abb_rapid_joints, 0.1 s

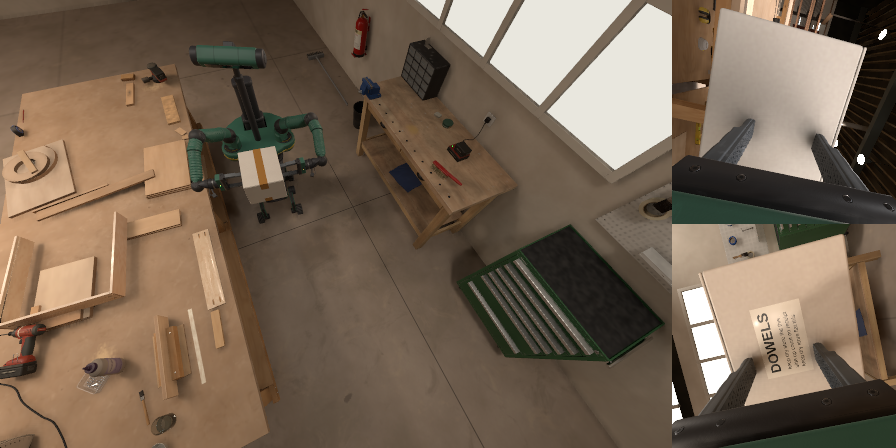R joints 39 44 27 78 66 95 -27, 559 -132 219, 5 100 -1, 0 -1 -100, 80. L joints 55 54 57 80 48 81 -20, 557 128 220, 5 -100 1, 1 1 100, 80. Torso joints 533. Base. Camera 1623 117 1493, -42 16 -89, 28 96 4
T_ROB_R: MoveAbsJ [39.3,43.8,27.4,77.9,65.7,95.2,-27.2], vmax, fine, tool0;
T_ROB_R: g_MoveTo 79.8;
T_ROB_L: MoveAbsJ [54.8,54.0,57.1,79.9,47.7,81.3,-19.5], vmax, fine, tool0;
T_ROB_L: g_MoveTo 79.5;
Set_torso [533.2];
Set_base [0.0,0.0,0.0];

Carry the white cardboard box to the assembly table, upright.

T_ROB_R: MoveAbsJ [38.8,42.5,28.4,80.2,67.1,93.9,-27.9], vmax, fine, tool0;
T_ROB_R: g_MoveTo 80.0;
T_ROB_L: MoveAbsJ [54.6,52.5,57.9,82.1,48.5,79.4,-20.0], vmax, fine, tool0;
T_ROB_L: g_MoveTo 80.0;
Set_base [-6.1,-2.8,-1.1];
